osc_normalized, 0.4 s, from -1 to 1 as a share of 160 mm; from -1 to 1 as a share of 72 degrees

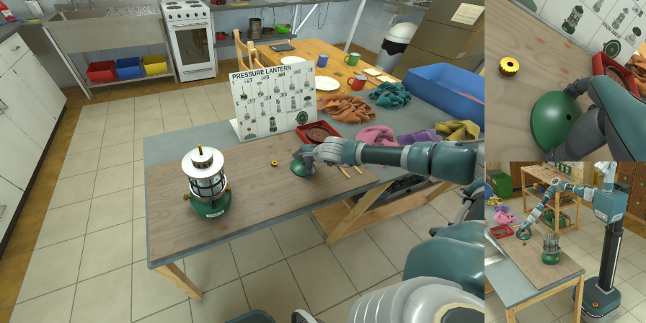R 522 -436 25, 2 -1 -100, 97 -25 2, 95, tips 13 -8 124, 24 101 125, 7 103 125, -10 40 65, -21 39 59. Base. Head -20 48. Camera 125 -32 621, 63 -23 -74, -34 -94 0

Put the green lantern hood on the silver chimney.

[0.004, 0.003, 0.082, 0.000, 0.000, 0.000, -0.63, 0.000, 0.025, -0.002, -0.002, -0.020, 0.001, -0.003, -0.014, -0.002, 0.000, 0.000, -0.016, 0.002, 0.000, -0.016, 0.000, 0.000, 0.000, 0.000, 0.000]
